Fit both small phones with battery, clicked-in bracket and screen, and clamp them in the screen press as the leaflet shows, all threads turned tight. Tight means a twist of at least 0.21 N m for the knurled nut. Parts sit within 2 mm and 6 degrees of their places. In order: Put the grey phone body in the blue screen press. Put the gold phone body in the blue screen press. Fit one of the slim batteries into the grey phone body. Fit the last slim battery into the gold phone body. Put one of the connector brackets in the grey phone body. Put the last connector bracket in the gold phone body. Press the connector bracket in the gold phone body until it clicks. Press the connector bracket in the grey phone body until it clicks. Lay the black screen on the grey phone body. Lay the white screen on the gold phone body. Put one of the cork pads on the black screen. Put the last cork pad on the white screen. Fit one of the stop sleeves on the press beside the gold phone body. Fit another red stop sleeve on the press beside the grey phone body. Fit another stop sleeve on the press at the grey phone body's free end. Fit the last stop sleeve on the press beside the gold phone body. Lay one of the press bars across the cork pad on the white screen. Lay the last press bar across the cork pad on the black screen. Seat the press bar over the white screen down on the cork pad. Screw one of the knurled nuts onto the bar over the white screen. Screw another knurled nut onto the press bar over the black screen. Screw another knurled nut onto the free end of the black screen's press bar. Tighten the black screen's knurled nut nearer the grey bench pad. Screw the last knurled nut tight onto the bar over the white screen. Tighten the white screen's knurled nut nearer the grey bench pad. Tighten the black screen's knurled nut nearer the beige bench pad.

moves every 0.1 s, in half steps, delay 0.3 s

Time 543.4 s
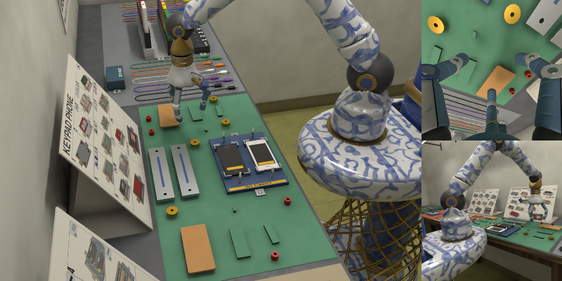C538 R474670513501600499402501480081t500452647i542524647m458524647e542569509

R467532522
R487530509
R497518502
hold
hold
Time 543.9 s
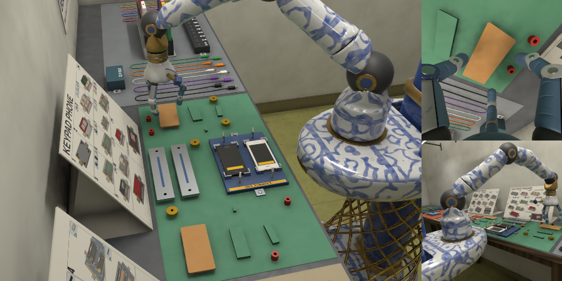C538 R459676523501600499402501481081t500452647i542524647m458524647e533582513

hold
R501498497500502500500t500497500i502501500m497501500
hold
Rt500498500m498501500
Ri501501500
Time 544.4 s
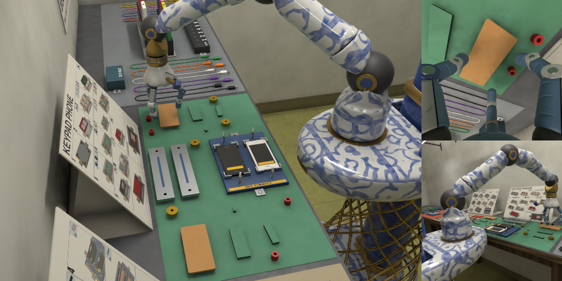C538 R459677523500600500402500481082t500451647i542524647m458524647e533582513

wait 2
R501508502
R501516502
R501520502
R502518499
R502514499
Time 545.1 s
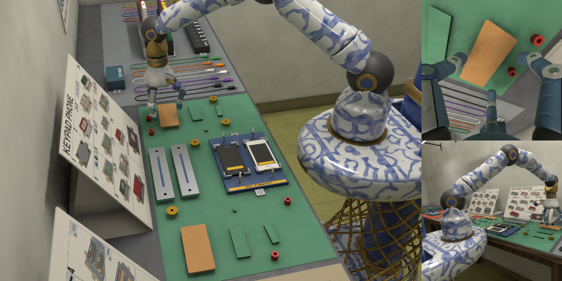C538 R459679524500600500402500482085t500449647i544525647m456525647e532583513

R500510500
R500506500
hold
hold
Rt500503500i498499500m503499500
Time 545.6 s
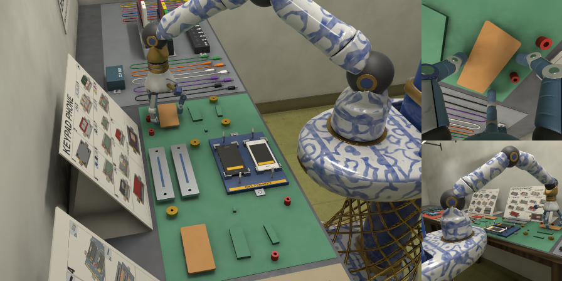C538 R459683524500600500402500482085t500449647i544525647m456525647e531584513

Rt500508500i493496500m507496500
Rt500512500i490494500m510494500
Rt500512500i490494500m510494500
Rt500501500
Rt500503499i496497499m504497499
Rt500503499i496497499m504497499
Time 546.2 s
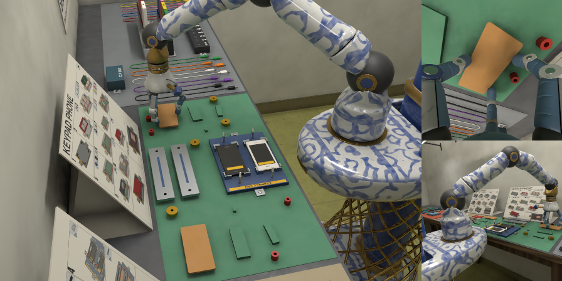C538 R459682523500600500402500482066t500460647i536521647m464521647e531584513

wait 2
R500500500
R500498500
R500494500
R500490500
R502476499
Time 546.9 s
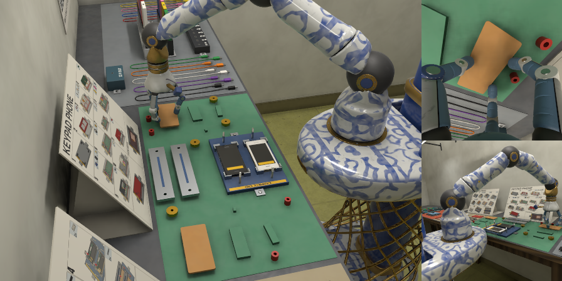C538 R459682523500600500402500482059t500460646i531520646m469520646e531584513

R506462494
R519452478
R535448458502500499500
R552458440502498499500
R563476428e549442473
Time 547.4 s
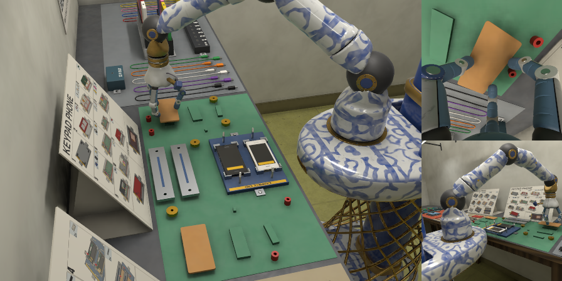C538 R461675521500600500402500482059t500460646i531520646m469520646e535579511

R568490422500498500500
R571496418
R571498415499498498500
R569500416
R569500416499496498500
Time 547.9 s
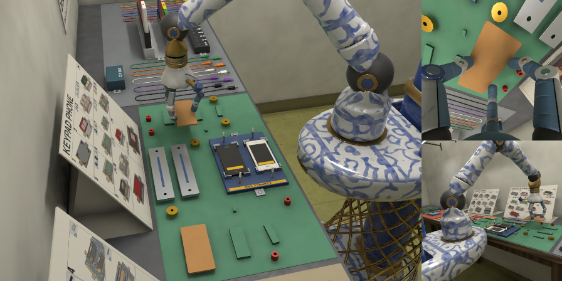C538 R478669501499600501402499480059t500460646i531520646m469520646e548563502

R571498418
R569500419499498498500
R566504421
R554518436499498498500
R541532454
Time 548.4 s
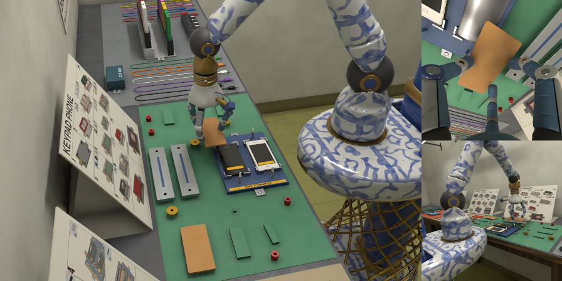C538 R498669478499600501403500478059t500460646i531520646m469520646e559554491

R523536473
R510534489
R502520499
R500506500
hold
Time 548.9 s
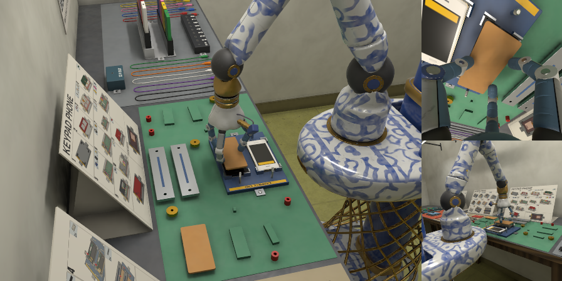C538 R507677467500600501403500477059t500460646i531520646m469520646e558554487

hold
R501502502
hold
R501506502
R501508502
